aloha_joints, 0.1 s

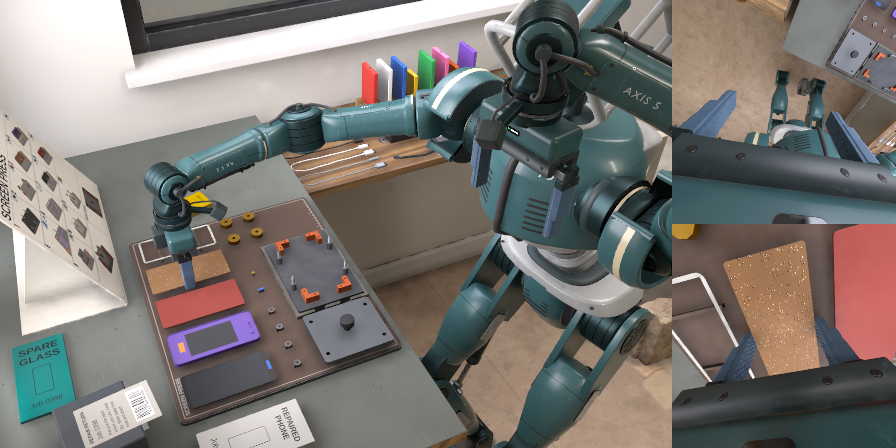R joints 80 39 -73 49 -103 92 19, 601 -381 27, 0 0 -100, 18 98 0, 73. L joints 157 32 -113 83 143 -112 50, 347 177 436, 0 0 -100, 0 -100 0, 110. Torso joints 353. Base. Camera 879 600 936, -42 -65 -64, -83 55 -2
[2.735, 0.560, -1.975, 1.453, 2.497, -1.962, 0.880, 1.00, 1.388, 0.674, -1.274, 0.855, -1.801, 1.609, 0.333, 0.66, 0.353, 0.000, 0.000, 0.000]

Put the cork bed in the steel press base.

[2.735, 0.560, -1.975, 1.453, 2.497, -1.962, 0.880, 1.00, 1.389, 0.674, -1.274, 0.856, -1.801, 1.610, 0.334, 0.62, 0.353, 0.000, 0.000, 0.000]
